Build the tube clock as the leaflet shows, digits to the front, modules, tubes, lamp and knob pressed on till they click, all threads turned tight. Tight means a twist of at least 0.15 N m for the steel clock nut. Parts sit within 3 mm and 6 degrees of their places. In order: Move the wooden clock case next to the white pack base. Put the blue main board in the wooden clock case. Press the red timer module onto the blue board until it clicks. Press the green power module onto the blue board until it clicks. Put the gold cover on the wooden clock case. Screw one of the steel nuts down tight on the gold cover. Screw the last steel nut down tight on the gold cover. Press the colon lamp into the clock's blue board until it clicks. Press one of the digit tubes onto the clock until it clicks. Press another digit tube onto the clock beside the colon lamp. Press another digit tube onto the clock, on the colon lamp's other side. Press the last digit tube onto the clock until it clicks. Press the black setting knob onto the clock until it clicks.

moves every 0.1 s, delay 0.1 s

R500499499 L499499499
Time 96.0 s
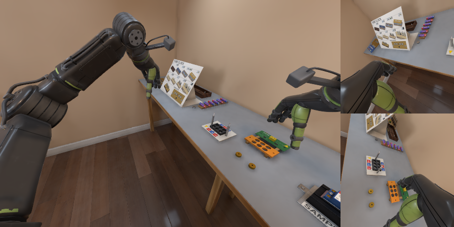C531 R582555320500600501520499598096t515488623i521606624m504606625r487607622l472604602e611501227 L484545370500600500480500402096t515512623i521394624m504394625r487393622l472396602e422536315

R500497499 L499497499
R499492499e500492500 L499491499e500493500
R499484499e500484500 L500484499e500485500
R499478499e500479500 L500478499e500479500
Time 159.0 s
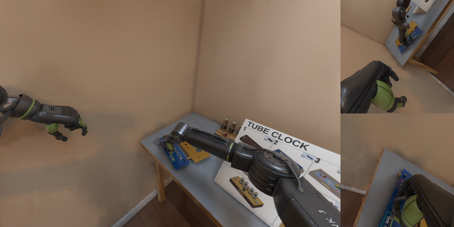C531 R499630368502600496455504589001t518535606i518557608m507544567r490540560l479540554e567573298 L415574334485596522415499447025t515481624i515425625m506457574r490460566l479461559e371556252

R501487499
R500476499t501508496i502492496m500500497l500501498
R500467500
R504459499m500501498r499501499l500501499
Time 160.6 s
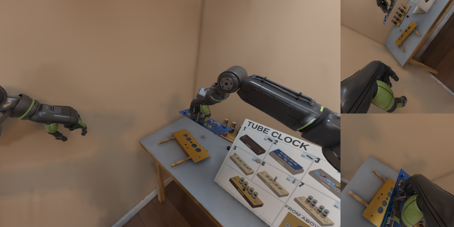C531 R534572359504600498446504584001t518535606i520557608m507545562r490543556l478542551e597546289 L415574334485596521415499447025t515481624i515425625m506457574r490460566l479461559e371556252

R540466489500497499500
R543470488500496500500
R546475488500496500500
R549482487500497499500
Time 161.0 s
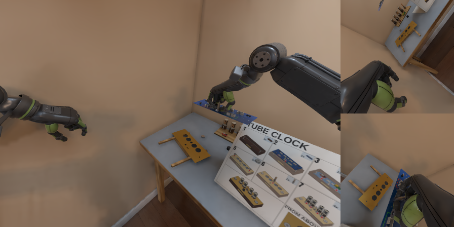C531 R551558355505600498441504581001t518535606i520557608m507545562r490543556l478542551e605541282 L415574334485596521415499447025t515481624i515425625m506457574r490460566l479461559e371556252

R550488487500497499500e520497480
R551494486500497499500
R551500486500497499500
R551507486500497500500
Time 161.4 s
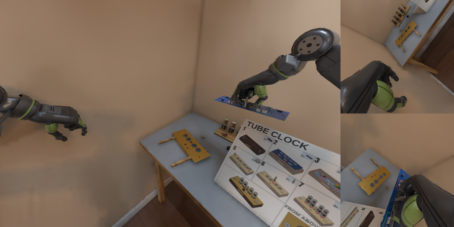C531 R573552349506600499437505578001t518535606i520557608m507545562r490543556l478542551e613540274 L415574334485596521415499447025t515481624i515425625m506457574r490460566l479461559e371556252

R550511486500497500500
R550514486500498499500
R549514486500498499500
R549515486500497499500t502508497i501492495e513507481
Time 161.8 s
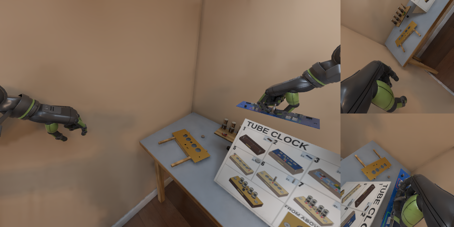C531 R595557344507600500434505575001t518535606i520557608m507545562r490543556l478542551e621546265 L415574334485596522415499447025t515481624i515425625m506457574r490460566l479461559e370556252

R548516487500496499500
R539525489500497499500
R527537492500498500500
R514540495500498500500
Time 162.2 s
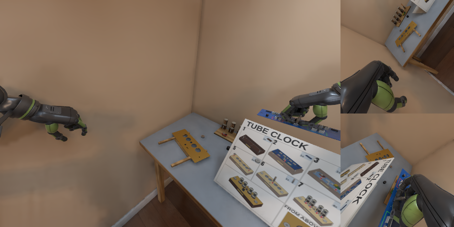C531 R615566339508600500431505572001t518535607i520557608m507545562r490543556l478542551e626550258 L415574334485596522415499447025t515481624i515425625m506457574r490460566l479461559e370556252

R505535497
R500521499
R499508499
hold
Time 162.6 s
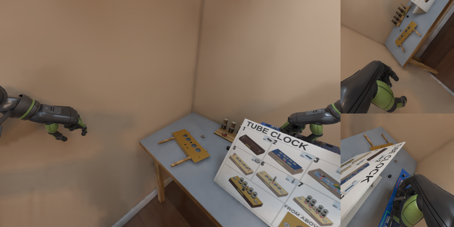C531 R618581338508600500430505571001t518535607i520557608m507545562r490543556l478542551e629557254 L415574334485596521415498447025t515481624i515425625m506457574r490460566l479461559e370556252

R500498499
hold
B500498496
B499492487
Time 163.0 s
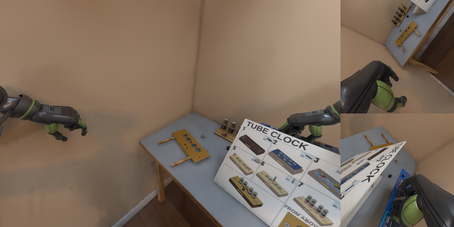C531 R619581338508600500430506571001t518535607i520557608m507545562r490543556l478542551e629557254 L415574334485596522415499447025t515481624i515425625m506457574r490460566l479461559e370556252

B498483473
B496475460
R506500497501500501500 B495468449
R503500498 B494463440
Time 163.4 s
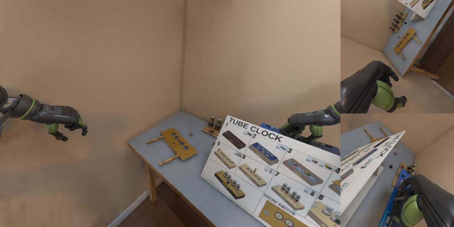C531 R619581338508600500430506571001t518535607i520557608m507545562r490543556l478542551e628557256 L415574334485597521415499447025t515481624i515425625m506457574r490460566l479461559e369556250

B494459433
B493456428
B492455426
B492455427
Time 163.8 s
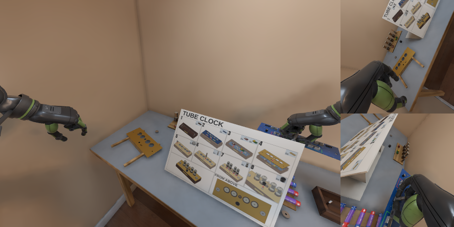C531 R619581338508600500429505571001t518535607i520557608m507545562r490543556l478542551e626557257 L415574334485597521415498447025t515481624i515425625m506457574r490460566l479461559e367556249

B492457430
B493461435
B494465442
B496471453
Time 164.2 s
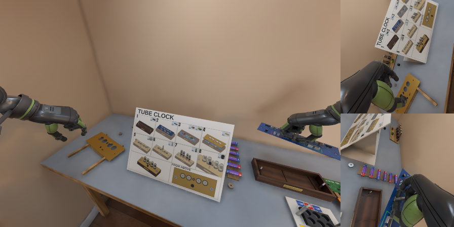C531 R618582338507600501429505571001t518535607i520557608m507545562r490543556l478542551e626557257 L414574334484596522415498447025t515481624i515425625m506457574r490460566l479461559e367556250

R497498500 B497479465
B498487477
B499494490
hold
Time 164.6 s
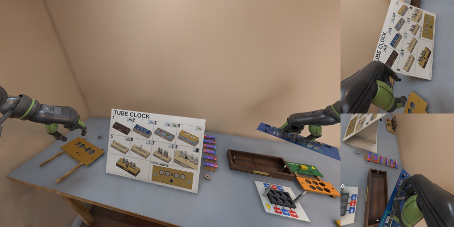C531 R618582338507600501429505571001t518535607i520557608m507545562r490543556l478542551e627557254 L414574334484596521415498447025t515481624i515425625m506457574r490460566l479461559e369556252

R498498500500500499500
hold
hold
hold
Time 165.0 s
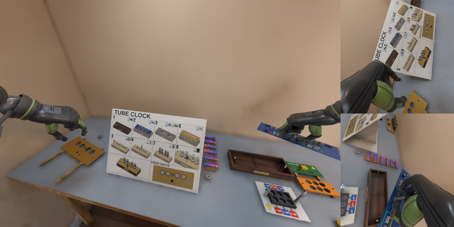C531 R618581338508600501429505571001t518535607i520557608m507545562r490543556l478542551e629557253 L415574334485596521415499447025t515481624i515425625m506457574r490460566l479461559e371556252

R496511500500495500500
R491523501500489500500
R487532502500485500500
R486536502501483500500
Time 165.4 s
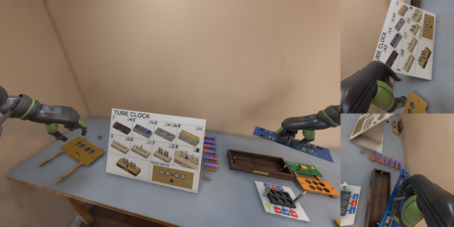C531 R616588339508600502422505563001t518535607i520557608m507545562r490543556l478542551e629560255 L415574334485596522415498447025t515481624i515425625m506457574r490460566l479461559e370556253

R486538502501483501500
R486538502500483501500
R486537502500483500500
R487535502501483500500e492511512
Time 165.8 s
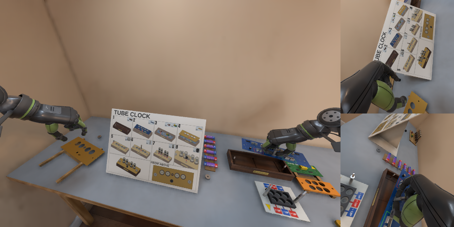C531 R609606340507600504409505540001t518535607i520557608m507545562r490543556l478542551e626567258 L415574334485596522415498447025t515481624i515425625m506457574r490460566l479461559e370556252

R489529501501486500500
R492520501500490500500
R496510500500495500500
R499502499
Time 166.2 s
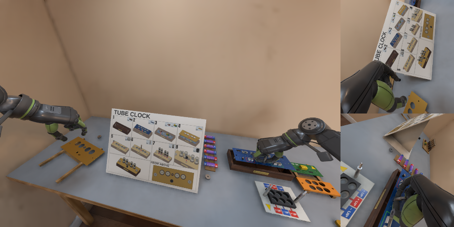C531 R605617342506600505403505522001t518535607i520557608m507545562r490543556l478542551e623571263 L415574334485596521415498447025t515481624i515425625m506457574r490460566l479461559e370556252

hold
hold
R501502500502501500500
R501505502504501499500
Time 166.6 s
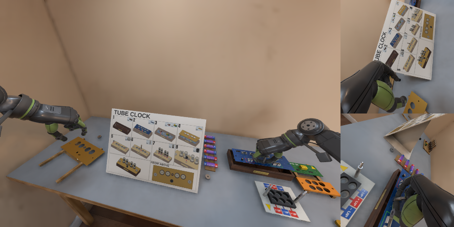C531 R605618342506600506403504522001t518535607i520557608m507545562r490543556l478542551e623572263 L415574334485596522415499447025t515481624i515425625m506457574r490460566l479461559e370556252

R500504501
R500500500502500500500t502507497i500491494
hold
hold
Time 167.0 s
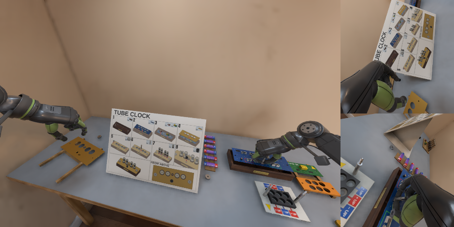C531 R605619342507599510403504523002t519535607i519557608m507545562r490543556l478542551e623573262 L415574334485596521415498447025t515481624i515425625m506457574r490460566l479461559e370556252

hold
Ri502493495
R499499499
hold
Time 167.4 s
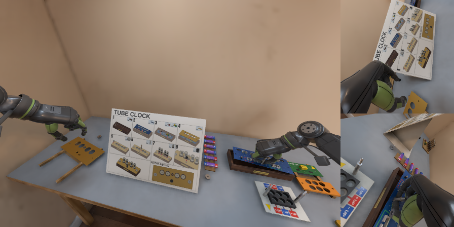C531 R605619342507599510403504523002t520534607i519556607m507545562r490543556l478542551e623573262 L415574334485596521415498447025t515481624i515425625m506457574r490460566l479461559e370556252

hold
hold
R500500498
R500502498
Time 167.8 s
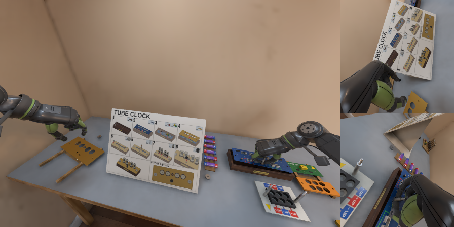C531 R605619342507599510403504523002t520534607i520556607m507545562r490543556l478542551e623573262 L415574334485596521415498447025t515481624i515425625m506457574r490460566l479461559e370556252

R501504499
R501504499
R500504499
R500505499t499509496i500493497
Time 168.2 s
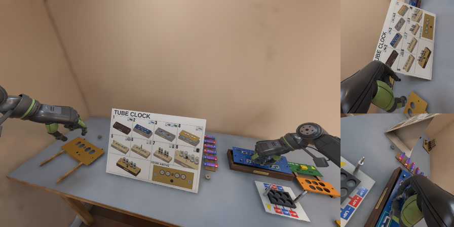C531 R605621342507599510403504523002t520534607i520556607m507545562r490543556l478542551e623574262 L415574334485596522415499447025t515481624i515425625m506457574r490460566l479461559e371556253

R500499499
hold
hold
hold
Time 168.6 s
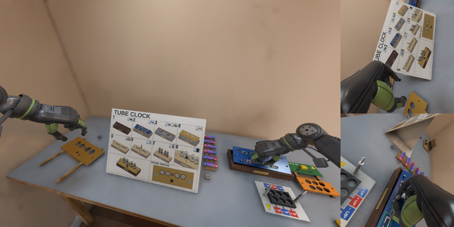C531 R605621342507599510403504523002t519534608i519556607m507545562r490543556l478542551e623574261 L415574334485596522415499447025t515481624i515425625m506457574r490460566l479461559e370556252

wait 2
R501499500
R500496500
R500492500
R501490500499500501500
R501490500
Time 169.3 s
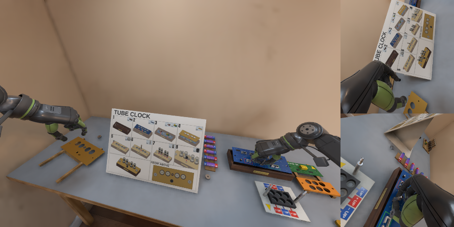C531 R605620342507599510403504523001t519534608i518557608m507545562r490543556l478542551e623573262 L415574334485596521415498447025t515481624i515425625m506457574r490460566l479461559e370556252

R500493500
hold
hold
R500500499497498499500
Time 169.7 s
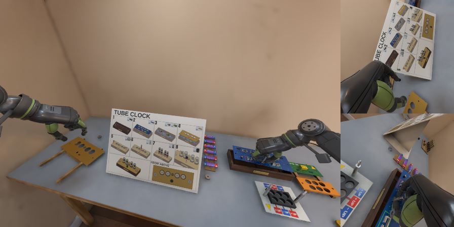C531 R605617343506599509403504523001t519534608i518557608m507545562r490543556l478542551e623572262 L415574334485596521415498447025t515481624i515425625m506457574r490460566l479461559e370556252

R500501499495496499500
R500502499495496499500
R499502499496498499500
R500501499498499500500
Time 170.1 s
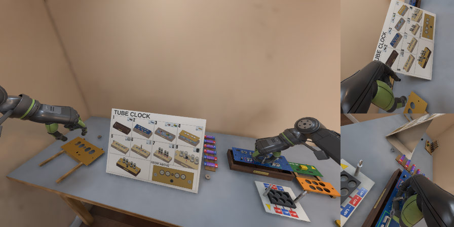C531 R605618342507600503402506519001t519534608i518557608m507545562r490543556l478542551e620572266 L415574334485596521415498447025t515481624i515425625m506457574r490460566l479461559e370556252

hold
hold
hold
R500500499t500509495
R500502500
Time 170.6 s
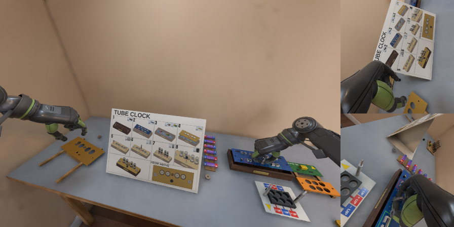C531 R605619342507600501402506518001t519534608i518557608m507545562r490543556l478542551e620572267 L415574334485596522415498447025t515481624i515425625m506457574r490460566l479461559e370556252

R500503500
R500503499
R500504499
R500497499
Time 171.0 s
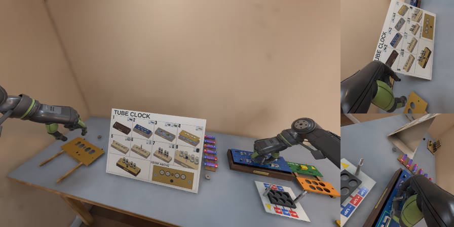C531 R605620342507600501402506518001t519534608i518557608m507545562r490543556l478542551e619573268 L415574334485596521415498447025t515481624i515425625m506457574r490460566l479461559e370556252

hold
hold
hold
hold
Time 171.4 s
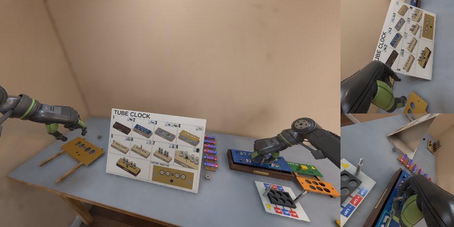C531 R605620342507600501402506518001t519534608i518557608m507545562r490543556l478542551e619573268 L415574334485596522415498447025t515481624i515425625m506457574r490460566l479461559e370556252

hold
R501495499
R501492499
R500491499t499509494
R500492499
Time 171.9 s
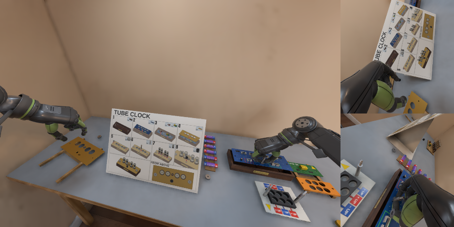C531 R605618342507600501402506518001t519534608i518557608m507545562r490543556l478542551e619572268 L415574334485596521415498447025t515481624i515425625m506457574r490460566l479461559e370556252

hold
R501498499
hold
hold
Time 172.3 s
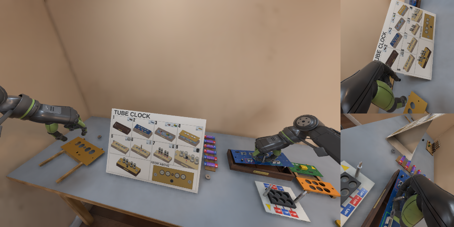C531 R605617342507600501402506518002t518535607i518557608m507545562r490543556l478542551e620571268 L415574334485596521415498447025t515481624i515425625m506457574r490460566l479461559e370556252

R500499498502502503500
R501501497504504505500
R502503497503505505500
R501504498502504504500
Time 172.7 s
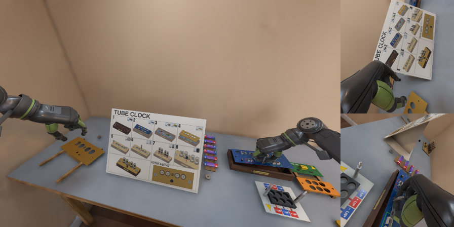C531 R605617342502600505402501522002t518535607i518557608m507545562r490543556l478542551e621572265 L415574334485596521415499447025t515481624i515425625m506457574r490460566l479461559e370556252

hold
hold
R500499499501500500500
hold
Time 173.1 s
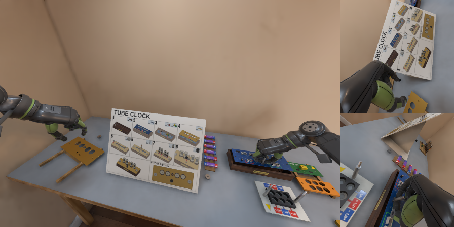C531 R605619342500600506403498524002t518535607i518557608m507545562r490543556l478542551e622574264 L415574334485596521415498447025t515481624i515425625m506457574r490460566l479461559e370556252

hold
hold
R500501499
R500503499
R500504499
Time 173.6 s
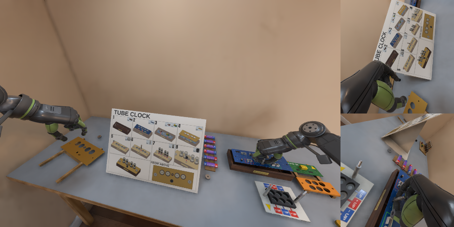C531 R605619342500600506403498524002t518535607i518557608m507545562r490543556l478542551e622574263 L415574334485596521415498447025t515481624i515425625m506457574r490460566l479461559e370556252

R501503500
R501503500
R500503499
hold
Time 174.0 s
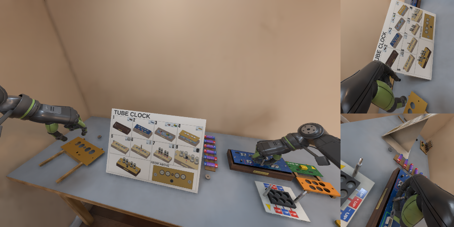C531 R605621342500600506403498524001t518535607i518557608m507545562r490543556l478542551e622575264 L415574334485596521415498447025t515481624i515425625m506457574r490460566l479461559e370556252

hold
hold
R500507499
R500514499
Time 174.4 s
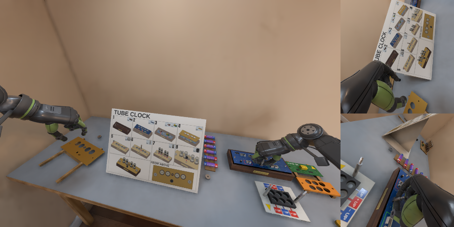C531 R605622342500600506403498524001t518535607i518557608m507545562r490543556l478542551e622575263 L415574334485596521415498447025t515481624i515425625m506457574r490460566l479461559e370556252

R500515499
R501510499
R501507499
R500505499
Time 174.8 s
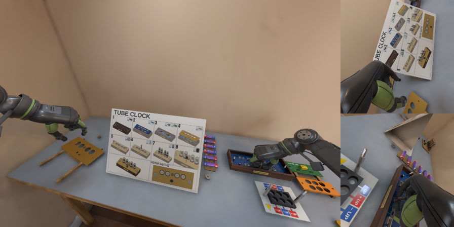C531 R605628342500600506403498524002t518535607i518557608m507545562r490543556l478542551e621578264 L415574334485596521415498447025t515481624i515425625m506457574r490460566l479461559e370556252

R500502499
hold
hold
Rt500504498i501496497 L499506512500503500500
